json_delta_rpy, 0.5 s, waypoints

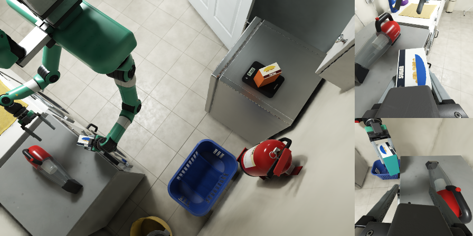R 459 -72 201, 13 74 -67, 99 -17 0, 80. L 365 118 135, 32 -67 -67, -90 -43 0, 55. Base. Camera 179 696 1377, -17 -21 -96, -61 79 -6

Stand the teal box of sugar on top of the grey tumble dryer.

{"right": {"position": {"x": 0.2, "y": 0.0, "z": 0.1}}, "left": {"position": {"x": 108.7, "y": -82.8, "z": -9.0}, "rotation": {"roll": -0.3, "pitch": -0.3, "yaw": 17.2}, "grip": 0.65}}
